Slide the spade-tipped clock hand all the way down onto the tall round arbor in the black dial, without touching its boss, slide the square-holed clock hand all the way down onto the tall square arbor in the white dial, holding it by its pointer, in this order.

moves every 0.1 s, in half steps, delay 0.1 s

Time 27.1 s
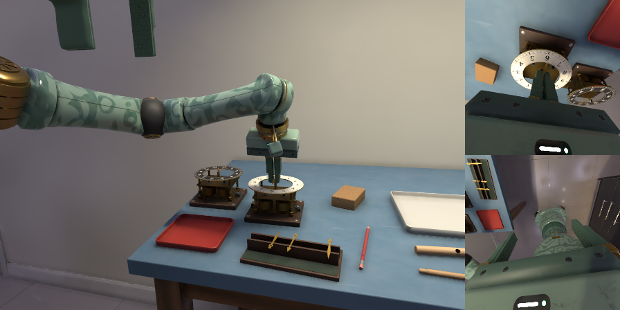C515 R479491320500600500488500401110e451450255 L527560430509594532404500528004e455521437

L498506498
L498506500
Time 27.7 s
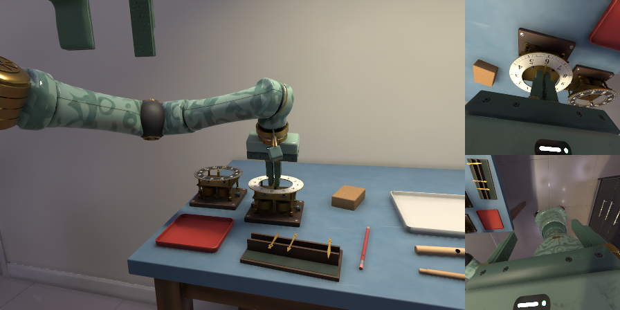C515 R479491320500600500489500401110e451450255 L527562430509594532404500528004e455522436

L498506500
L498506500
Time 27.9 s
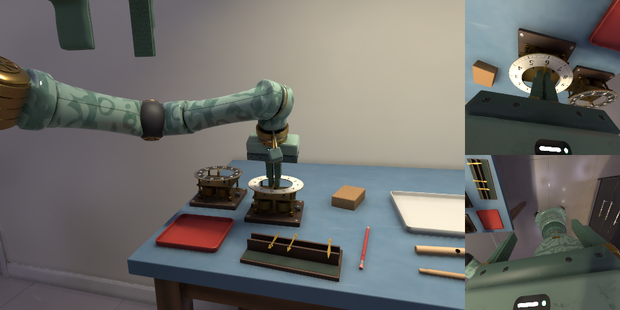C515 R479491320500600500489500401110e451450255 L527563430509594532404500528004e455522436

hold
hold
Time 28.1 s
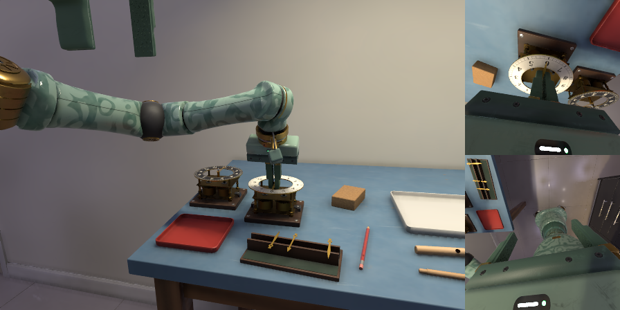C515 R479491320500600500488500401110e451450255 L527563430510594532404500528004e454522436

L500502500500500500510
hold
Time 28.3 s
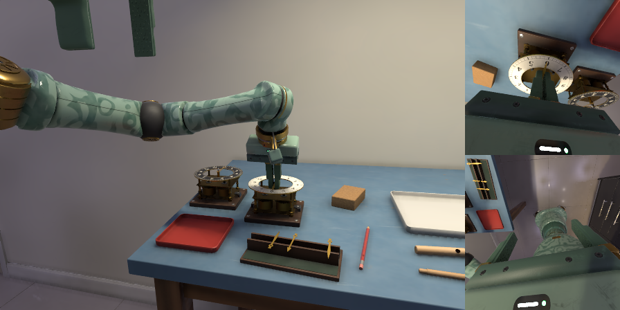C515 R479491320500600500488500401110e451450255 L527563430509594532404500528006e454522436

hold
L498498498
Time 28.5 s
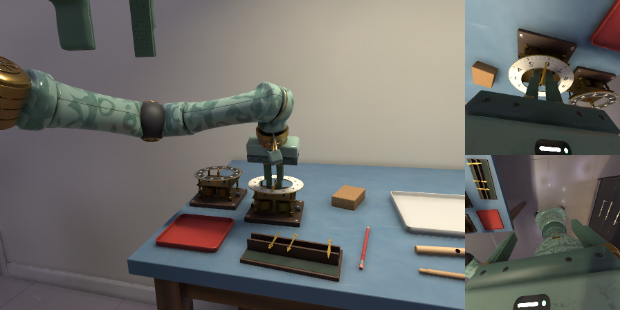C515 R479491320500600500489500401110e451450255 L528564430509594533404500528014e454522436

L498494498
L498488500
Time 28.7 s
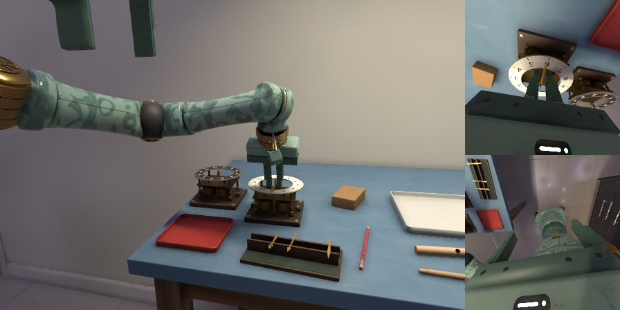C515 R479491320500600500489500401110e451450255 L527563430509594532404500528014e454522436

L500474500
L500460498
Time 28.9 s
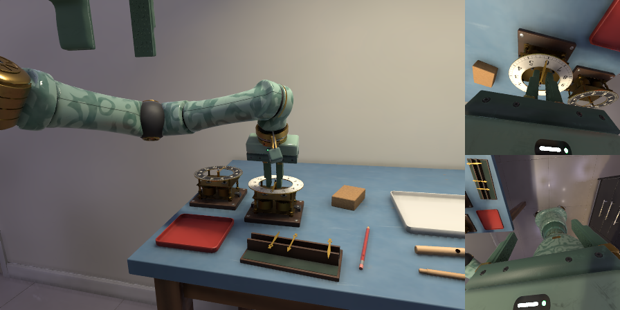C515 R479491320500600500489500401110e451450255 L527562430509594532404500528014e454522436

L498448492
L495442485
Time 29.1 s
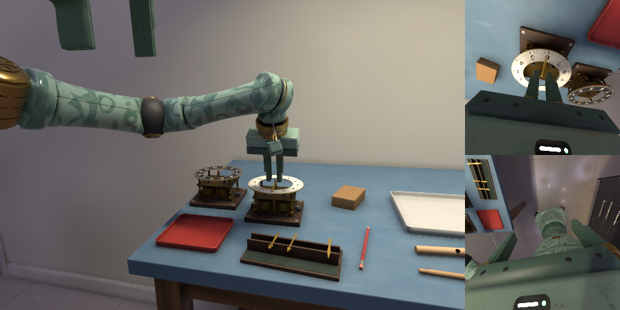C515 R479491320500600500489500401110e451450255 L527557430509594532404500528014e455520437

L493436475
L491434467
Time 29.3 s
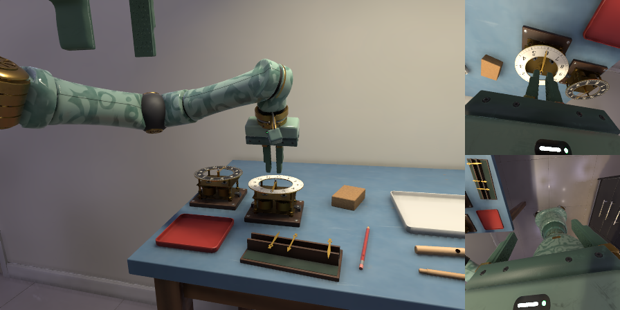C515 R479491320500600500488500401110e451450255 L527551428510594533404500528014e456517437

L491442467
L491460475e508464500
